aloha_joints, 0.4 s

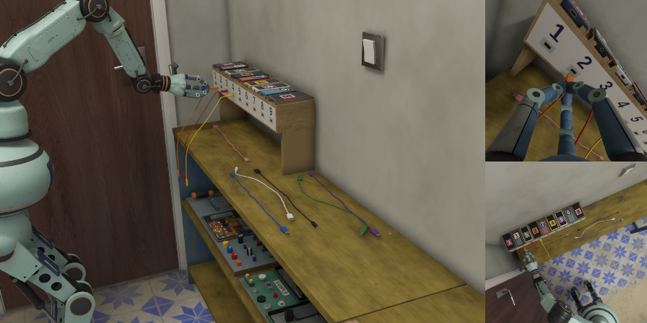R joints -25 50 96 32 -53 59, 692 217 939, 97 -2 -25, 4 -97 23, 0, tips 0 -6 148, 5 4 147, -8 5 147. Torso joints 277. Base. Camera -38 -1736 1460, 38 85 -37, 90 -43 -5
[-0.428, 0.871, 1.680, 0.563, -0.927, 1.025, 0.00, 0.000, -0.006, 0.148, 0.005, 0.004, 0.147, -0.008, 0.005, 0.147, 0.277, 0.000, 0.000, 0.000]

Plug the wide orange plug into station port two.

[-0.418, 0.892, 1.664, 0.531, -0.969, 1.049, 0.00, 0.000, 0.005, 0.143, -0.003, -0.002, 0.142, 0.001, -0.001, 0.142, 0.277, 0.000, 0.000, 0.000]
